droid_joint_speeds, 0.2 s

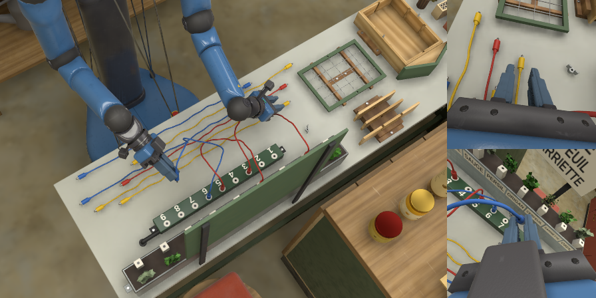R joints -5 -9 119 14 -53 -56, 552 -131 198, 82 26 -51, 55 -62 56, 12. L joints -9 9 79 -49 -96 -83, 485 319 57, 0 77 -64, 100 0 0, 26. Torso joints 756. Base. Camera 997 -348 1620, -28 25 -93, 56 83 6

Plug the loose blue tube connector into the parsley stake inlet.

[-0.54, 0.32, 0.00, -0.70, -0.38, 1.43, 1.00, 0.00, 0.00, 0.00, 0.00, 0.00, 0.00, 0.73, 0.000, 0.000, 0.000, 0.00]
